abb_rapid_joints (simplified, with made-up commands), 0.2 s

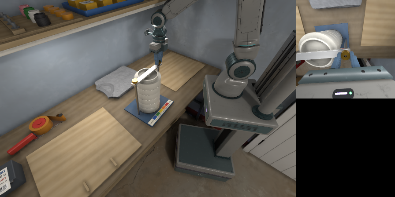R joints 3 12 -3 116 2 53 19, 470 -34 304, -1 1 -100, -43 -90 -1, 27. Torso joints 595. Base. Camera 368 668 736, 17 -67 -73, -98 -21 -3
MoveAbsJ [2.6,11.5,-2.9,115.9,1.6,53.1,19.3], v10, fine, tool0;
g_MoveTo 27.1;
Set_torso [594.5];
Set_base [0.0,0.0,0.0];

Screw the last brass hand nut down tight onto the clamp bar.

MoveAbsJ [-0.6,11.4,-6.6,116.1,2.7,52.7,46.1], v80, fine, tool0;
g_MoveTo 0.1;
Set_base [0.1,0.0,0.0];
